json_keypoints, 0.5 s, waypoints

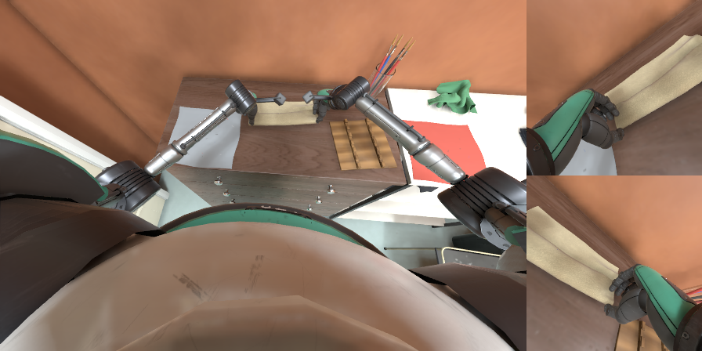R 556 -121 195, -1 0 -100, 98 18 -1, 25, tips 15 27 125, 21 67 125, 4 66 126, -12 67 122, -27 69 109. L 510 120 194, -1 0 -100, -98 -17 1, 24, tips 15 -27 124, 21 -67 125, 4 -66 125, -13 -67 121, -28 -69 109. Base. Head 9 66. Camera 72 9 720, 38 6 -92, 15 -99 0
{"right": {"points": [556.6, -121.4, 315.4, 533.6, -125.0, 195.6, 577.6, -117.1, 195.2], "thumb": [14.9, 26.8, 124.6], "index": [20.9, 66.8, 125.4], "middle": [3.7, 66.3, 125.5], "ring": [-12.5, 66.9, 121.6], "little": [-27.3, 69.1, 109.3]}, "left": {"points": [511.0, 120.4, 313.8, 488.3, 116.5, 194.0, 531.8, 124.1, 193.6], "thumb": [15.0, -27.3, 124.3], "index": [20.7, -66.6, 125.4], "middle": [3.8, -66.3, 125.1], "ring": [-12.7, -66.7, 121.2], "little": [-27.8, -68.9, 109.1]}, "base": [0.0, 0.0, 0.000], "head": [0.150, 1.148]}

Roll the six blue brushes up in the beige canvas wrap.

{"right": {"points": [557.2, -121.4, 293.2, 534.0, -125.0, 173.4, 578.4, -117.2, 173.0], "thumb": [14.7, 27.3, 124.7], "index": [20.9, 66.5, 125.3], "middle": [3.8, 66.0, 125.5], "ring": [-12.5, 66.3, 121.3], "little": [-27.9, 68.4, 110.0]}, "left": {"points": [511.4, 120.7, 290.8, 488.5, 116.8, 171.0, 532.3, 124.5, 170.6], "thumb": [14.9, -26.6, 124.1], "index": [20.7, -66.7, 125.3], "middle": [4.1, -65.9, 125.2], "ring": [-12.7, -67.2, 122.0], "little": [-27.7, -69.0, 109.1]}, "base": [0.0, 0.2, 0.000], "head": [0.147, 1.147]}
